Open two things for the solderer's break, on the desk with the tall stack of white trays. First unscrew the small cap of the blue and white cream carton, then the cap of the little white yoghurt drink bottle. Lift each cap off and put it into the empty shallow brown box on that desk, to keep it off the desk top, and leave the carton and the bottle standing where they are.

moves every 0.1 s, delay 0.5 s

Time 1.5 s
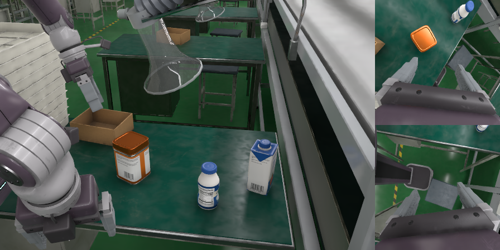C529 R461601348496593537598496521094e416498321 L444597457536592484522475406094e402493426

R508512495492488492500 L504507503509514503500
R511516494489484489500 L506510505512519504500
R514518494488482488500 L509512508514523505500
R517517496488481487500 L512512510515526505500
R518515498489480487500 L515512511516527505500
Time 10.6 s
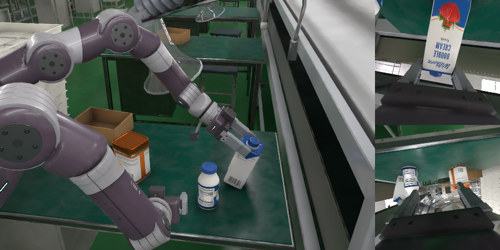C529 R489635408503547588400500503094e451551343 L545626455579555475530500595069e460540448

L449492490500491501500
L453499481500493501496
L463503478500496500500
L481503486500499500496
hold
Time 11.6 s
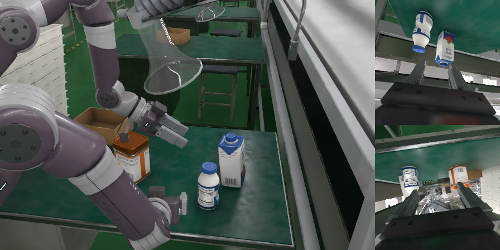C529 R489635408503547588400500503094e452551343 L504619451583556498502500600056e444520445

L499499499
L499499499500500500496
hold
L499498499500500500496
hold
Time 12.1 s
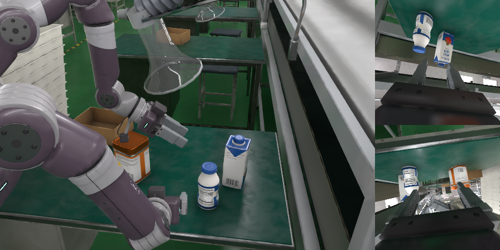C529 R489635408503547588400500503094e451551343 L503619451583556498502500600044e444519445

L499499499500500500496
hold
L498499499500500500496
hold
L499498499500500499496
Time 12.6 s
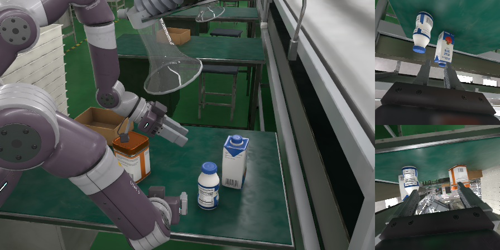C529 R489635408503547588400500503094e451551343 L504619450583556498502500600036e444519445

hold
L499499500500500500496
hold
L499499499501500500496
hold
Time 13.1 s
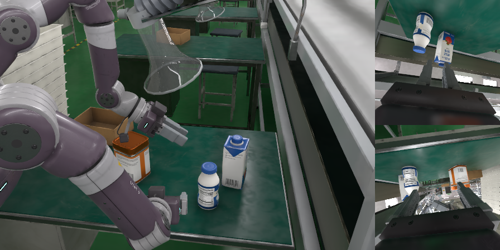C529 R489635408503547588400500503094e451551343 L503619450583556498502500600024e444519445

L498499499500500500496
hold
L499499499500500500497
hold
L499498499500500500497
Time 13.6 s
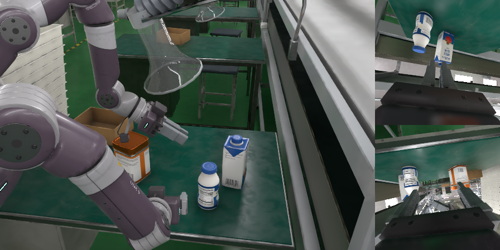C529 R489635408503547588400500503094e451551343 L504619451583556498502499600016e444519445

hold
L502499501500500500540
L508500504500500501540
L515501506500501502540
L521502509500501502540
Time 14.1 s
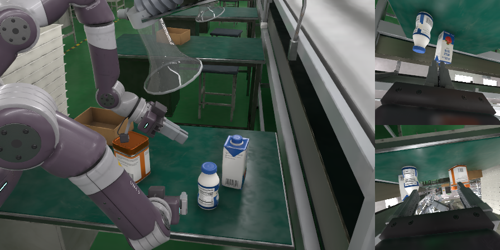C529 R489635408503547588400500503094e451551343 L504619450583556498502500600000e444519445

L523503510500501502540
L524503511501502502500
L524505511501502502500
L523507510500502501500
L523510508500503500500
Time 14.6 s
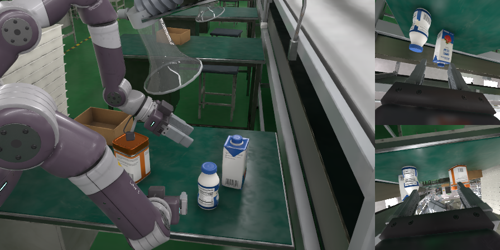C529 R489635408503547588400500503094e451551343 L508620453582558497503500600069e445520445

L522513506500504499500
L521515504500504498500
L520516502500504498500
L519518499500505498500
L518519497500507497500
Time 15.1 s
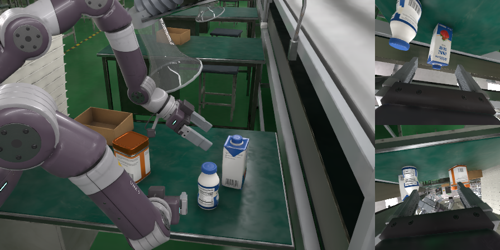C529 R489635408503547588400500503094e451551343 L523624459580560494508500600094e451527447

L517520495500508497500
L517520494499509498500
L515517493499509498495
L511513494500508499500
L506507495500506499495
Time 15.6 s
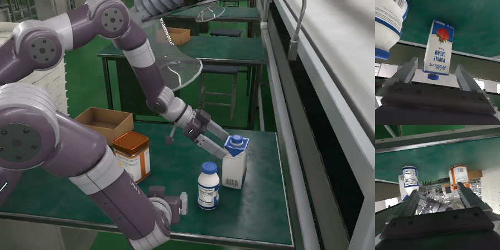C529 R489635408503547588400500503094e451551343 L534633460580558487516500599094e457538450

L502502497
L499499499500501500496
hold
L499499499500500500495
L499499499
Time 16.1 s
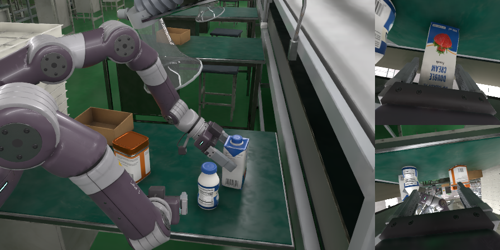C529 R489635408503547588400500503094e451551343 L542642458579556474531500595084e461553452

L499498499500500500495
hold
L498498499501500500495
L498499499
L499499499
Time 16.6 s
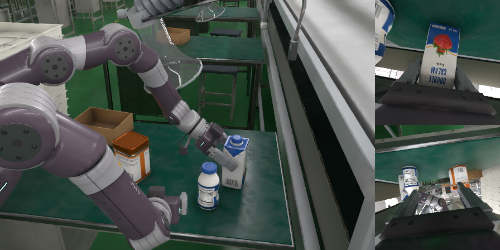C529 R489635408503547588400500503094e451551343 L543643458578556473532500595075e462555453

L499499499500500499495
hold
hold
L499496499
L499494499
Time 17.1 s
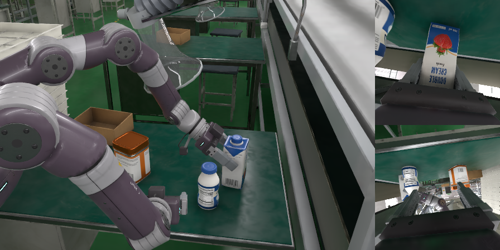C529 R489635408503547588400500503094e451551343 L543643458578556473532500595068e462554453

L499491499
L499491499
L499493499
L499496499500500500500
hold
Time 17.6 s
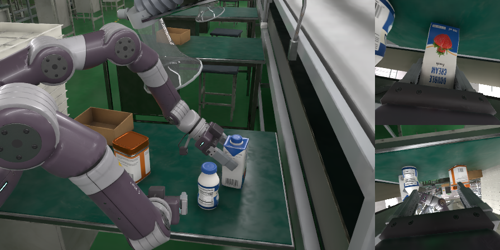C529 R489635408503547588400500503094e451551343 L543642458579556473532500595067e462554453

hold
L494496500500497500500
L488494502500493500500
L482494503500488500500
L477496505500484500500
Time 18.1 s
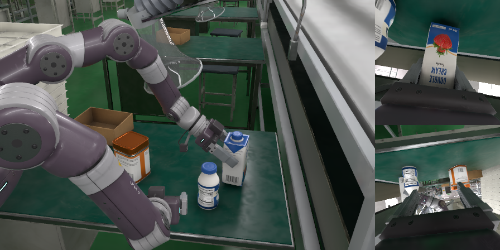C529 R489635408503547588400500503094e451551343 L543640457579556473532500595067e461552452

L474498505500482500500
L474499505500481500500
L475499505501480500500
L476499504501480500500
L475499502500480500500
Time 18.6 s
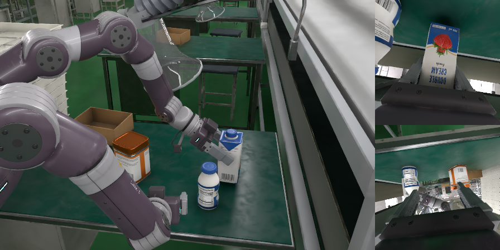C529 R489635408503547588400500503094e451551343 L536638459582556486516500599067e459546451

L473499500500480500500
L470498497500480500500
L467498492501481500500
L463498482501485500500
L462499473501491500500
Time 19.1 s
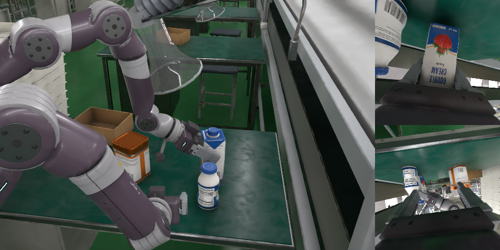C529 R489635408503547588400500503094e451551343 L523638462582556516481500598067e459540445

L465499466500501500500
Re499501500 L471499462500509500500e505503487
L477499463499515500500
L484499467499519499500
L490500472499520499500
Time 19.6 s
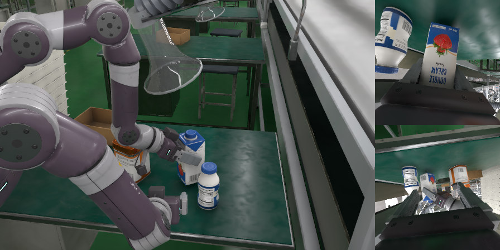C529 R489635408503547588400500503094e451551343 L507638457574556538455500589067e460538435

L494500477499520499500
L496504483499517499500
L498508488500514499500
L499509493500508500500
L499508496
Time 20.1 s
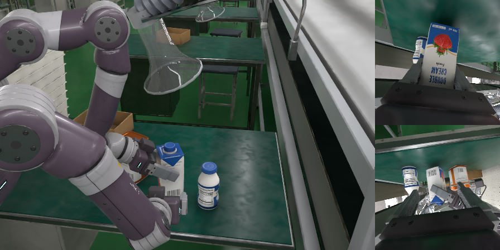C529 R489635408503547588400500503094e451551343 L495638439580556521475500597067e461539430

L499505498499501500500
L499501499
hold
hold
hold
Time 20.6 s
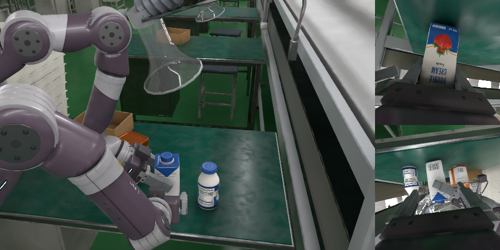C529 R489635408503547588400500503094e451551343 L494643433583556502497500600067e460544438

hold
hold
L499499499
L499500499501500500527
hold
L499499499500500500500
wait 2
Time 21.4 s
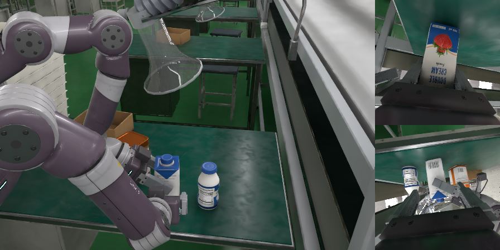C529 R489635408503547588400500503094e451551343 L494643433583556501498500600067e460544438

hold
hold
hold
L497499499
L492496500501500501500
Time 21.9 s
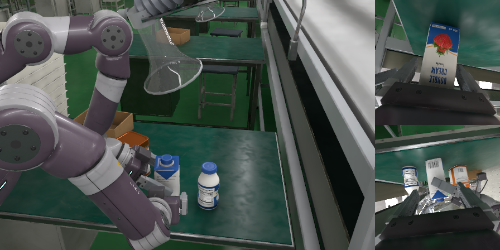C529 R489635408503547588400500503094e451551343 L494644433583556502498500600094e460545438

L485492502504501504500
L479490503510505508500
L477490503516510512500
L481490503521515514500
L486490504523518515500
L492488506524520514500
L498486508523521513500
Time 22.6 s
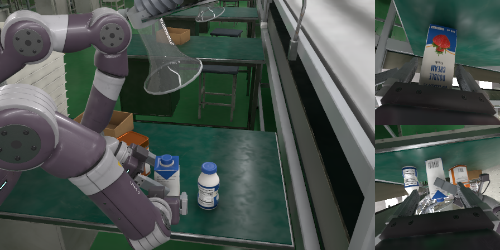C529 R489635408503547588400500503094e451551343 L490642434580559503499495600094e458540439

L503485509523522513500
L506484507522523513500
L507485502519524513500
L506487497516525514500
L504489493514526515500
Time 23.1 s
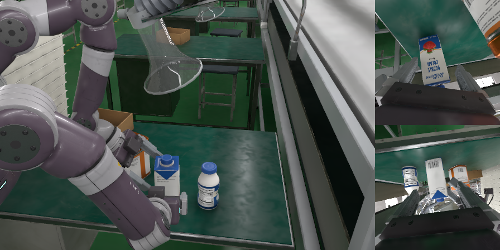C529 R489635408503547588400500503094e451551343 L482637436567574508529465589094e453526436

L501490489512527516500
L499490488510527516500
R499499500 L497489488508528516496
R499500505 L496488488506528517500
R499502513 L495486489505528517496
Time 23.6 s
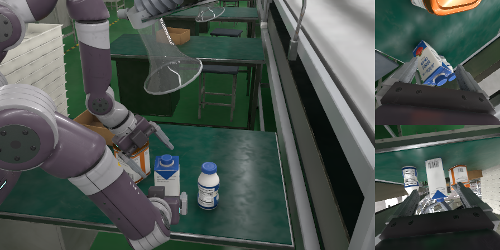C529 R489635408503547588400500503094e451551343 L486629438550586511574451545094e444511427

R500504523500499500500 L496483490504529516500e493495492
R501505530500498500500 L498481489502529515496
R501506535500498500500 L499480489500528513500
R501505536 L499481491499526512496
R500506535500499499500 L499485493498519509500
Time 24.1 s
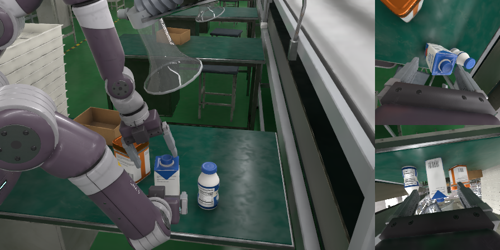C529 R489636410503547588400500503094e451552345 L485624432526596506596474493086e440505422

R500506531500499499496 L499490495498512506496
R500504524500499500500 L499495497499506503500
R499502515500499500496 L499498498500502501496
R499500507
L499499499500500500496
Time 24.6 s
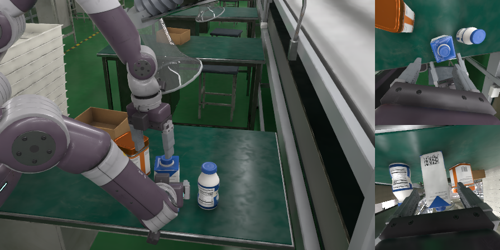C529 R490639427500547588400500500094e449561355 L484614427504600501584497446078e438504419

R499499499501500500496
R499499499 L499499499500500499496
R499499499500500500496
L499499499500500500496
R499499499500500499496
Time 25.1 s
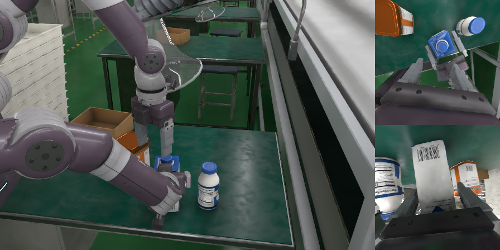C529 R490641437498547588400500498090e448566359 L484613426500600500580500439070e438504419

L499499500500499500496
R498499499500500500496
L498499499500500500496
R499498499500500500496
L499499499500500500496
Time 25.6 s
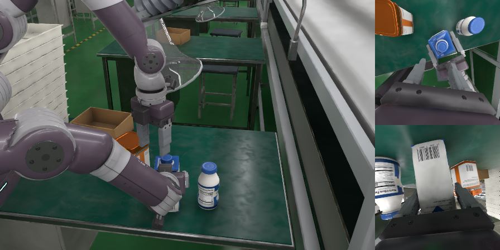C529 R490641437498547588400500498083e448567359 L485613426500600500579500439058e438504419

R499499499500500500496 L499499499
L499499499500500500495
R498499500500500500496
hold
R498499499500500500496
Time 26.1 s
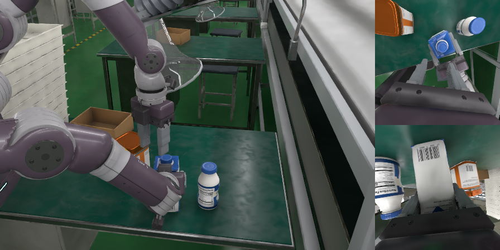C529 R490641437498547588400500498071e448566359 L484613426500600500580500440046e438504419

R499499499500500500505
hold
hold
hold
hold
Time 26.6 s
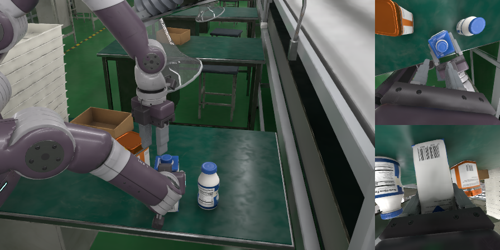C529 R490641437498547588400500498068e448566359 L485613426500600500580500440041e439504419

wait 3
L501502502
L505505505
L509509508
L511513511
L511516511
L508516508501500499500
L504513503
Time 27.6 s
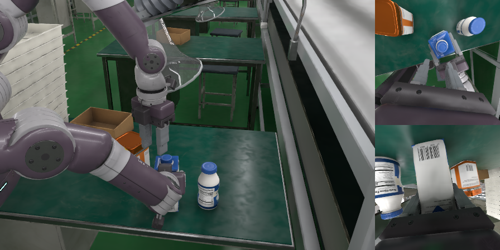C529 R490641437498547588400500498067e448567359 L485613427500600500580500440041e439504419

L500510500
hold
hold
hold
hold
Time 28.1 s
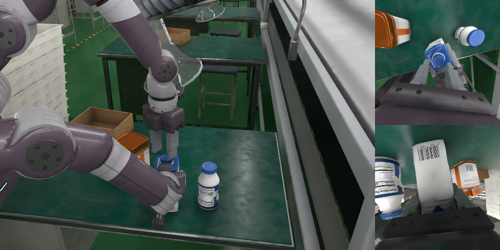C529 R490641437498547588400500498067e448566359 L491621432500600500580500440041e446510423

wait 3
L498503499
L498507499
L499507499
L499505499
hold
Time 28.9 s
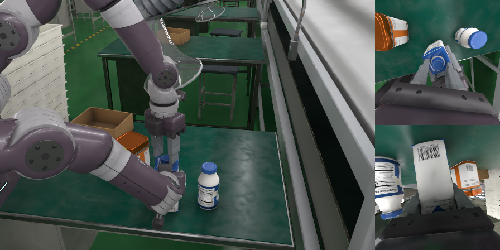C529 R490641437498547588400500498067e448566359 L491623432500600500580500440041e448512423

hold
L499499500
L499499500500500500495
hold
L499499499500500500495
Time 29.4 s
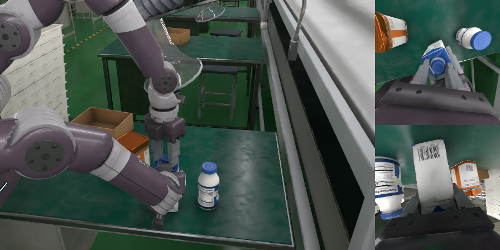C529 R490641437498547588400500498067e448566359 L491627432500600500580500440041e450514424

hold
L498499499500500500495
hold
L498499499500496500500
L498499499500488500500
L499499499500477500500
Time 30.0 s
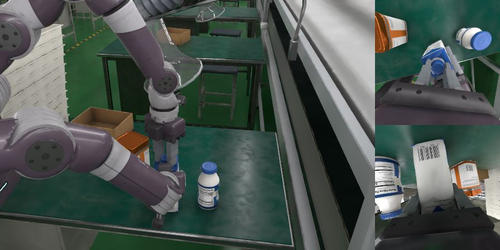C529 R490641437498547588400500498067e448566359 L491627432500600500580500440032e450514424

L499499499500466500500
L498499500500457500500
L498499500501450500500
L498499500501447500500
L498499500501447501500
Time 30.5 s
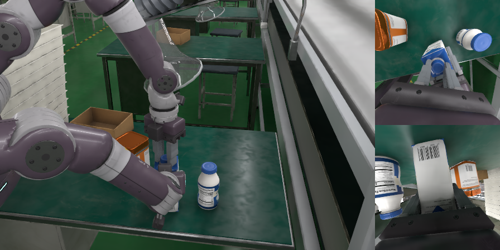C529 R490641437497547588400500497067e448567359 L491627432500600500584500445031e450514424

L498499500501447501500
L497499500501447501500
L497499499501448501500
R500500499500501500500 L496499499501447501500
L496499499501447501500
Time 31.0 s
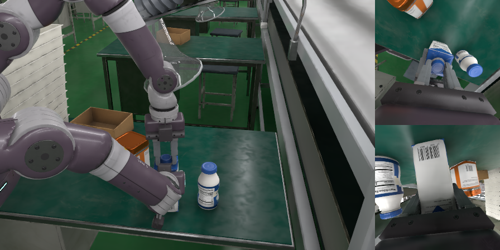C529 R490641437498547588400501498067e448566359 L491627432501600500598499521031e449514424

L496499499501447501500
R500500500 L496499499500447501500
L496499499500447502500
L496499499500447502500
L496499498500447502500
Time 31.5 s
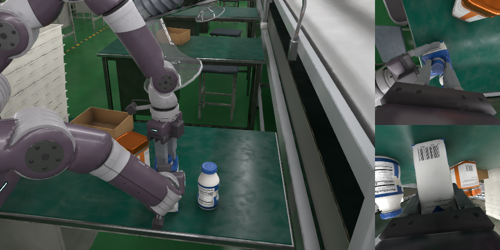C529 R490641437498546589400501498067e448566359 L491626432501600500528500596031e449514424

L496499498500447501500
L496500498500447501500
L497500498500446502500
L497500498500447502500
L497500498500447502500
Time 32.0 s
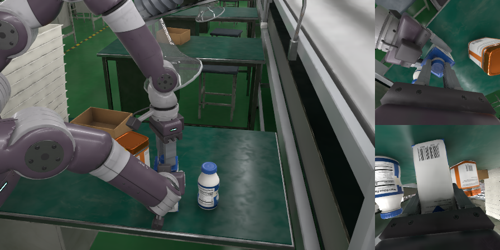C529 R490641437498546589400501498067e448566359 L491626433501600500436501577031e449514424

L497500498500447501500
L497499498500447501500
L497499498500447502500
L498498498499447502500
L498498498499447501500
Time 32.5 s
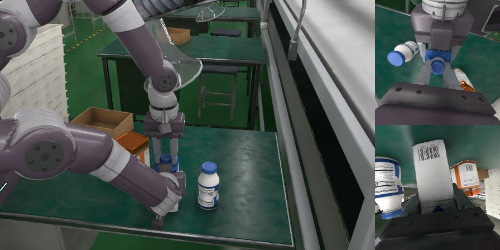C529 R490641436498546589400500498067e448566359 L491626433501600500401501490031e449514424

L498498498500454501500
L499498499501467500500
L499498499500481500500
L499498499500492500500
hold
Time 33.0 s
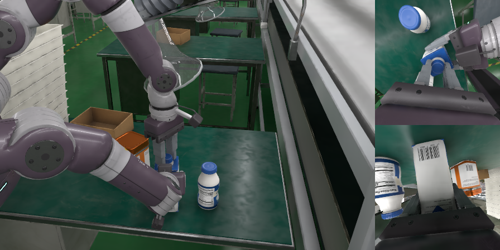C529 R490641437498547588400500498067e448566359 L491626433501600500444501417031e449514424

hold
hold
L499497499
L499494499
L499493499
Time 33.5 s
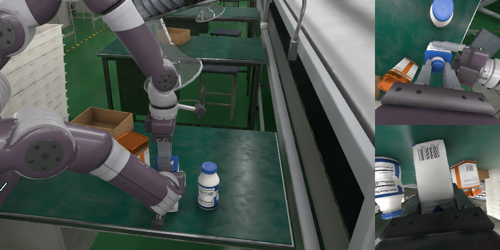C529 R490641437499547588400500498067e448566359 L491625432500600500495500400031e448514423

L499493500
L499493500
L499493499
hold
hold
hold
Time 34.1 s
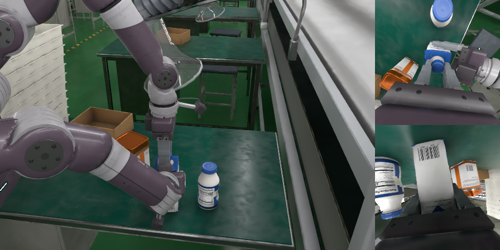C529 R490641437499547588400500498067e448566359 L491624432500600500494500400031e448513423

L499493503500499498500
L498487507500497497500
L489486518501493496500
R499499500501500500523 L479489529501489496500
L471493538500486496500
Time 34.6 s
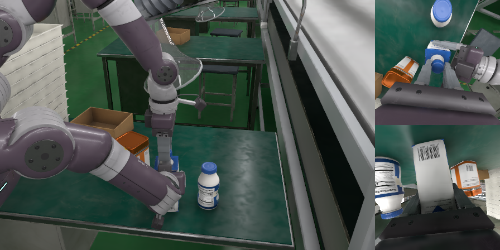C529 R490641437499547588400500498067e448566359 L491622432500600500494500400031e446511423

L467497542500484497500
L466499543501483497500
R499499498 L466499543502483497500
R499498492 L466500543502482497500
R499496486 L466503544502482498500e486499522
